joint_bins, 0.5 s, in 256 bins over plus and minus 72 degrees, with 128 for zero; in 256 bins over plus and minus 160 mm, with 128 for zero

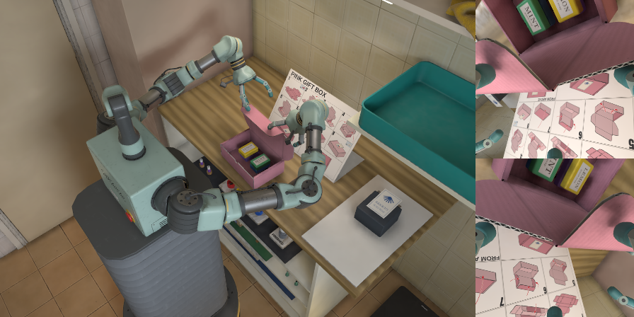R joints 75 25 -58 77 120 -98 -6, 606 -42 1031, 8 57 -82, 9 81 58, 120, tips 0 -68 147, 59 34 147, -59 34 147. L joints 70 29 -42 67 129 -120 -18, 617 162 1030, 2 -58 -81, 2 81 -58, 121, tips 0 69 147, 59 -34 147, -59 -34 147. Torso joints 389. Base. Camera -220 -846 2191, 38 53 -76, 78 -63 -5

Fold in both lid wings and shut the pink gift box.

137 120 114 121 131 114 138 114 128 144 128 109 117 127 148 117 127 134 125 114 131 124 119 139 197 128 126 127 128 128 126 129 128 127 128 128 128 128
